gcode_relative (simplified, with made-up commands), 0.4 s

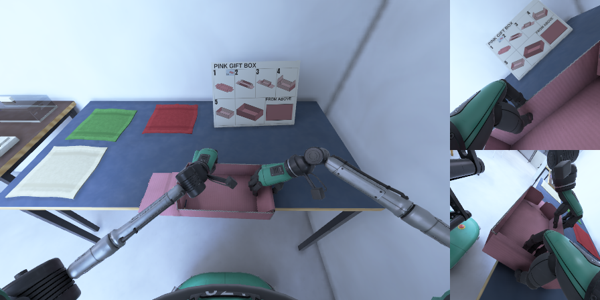R 400 -138 30, 0 5 -100, 4 100 5, 38, tips 15 23 124, 21 75 126, 4 77 125, -13 72 121, -28 68 109. L 499 46 54, 34 -5 -94, -93 16 -34, 0, tips 16 -36 124, 22 -50 126, 5 -49 122, -12 -48 119, -27 -50 109. Base. Head 0 44. Camera 111 0 575, 67 0 -74, 0 -100 0

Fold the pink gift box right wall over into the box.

T1 G91 G1 X0.0 Y-6.2 Z-5.8 A0.0 B0.0 C0.0 S0.0
T1 M100 (thumb) 3.2 30.3 -11.3
T1 M100 (index) -1.0 -18.8 -5.2
T1 M100 (middle) 0.0 -9.7 -3.2
T1 M100 (ring) 0.2 -7.0 -0.5
T1 M100 (little) 0.0 5.5 0.0
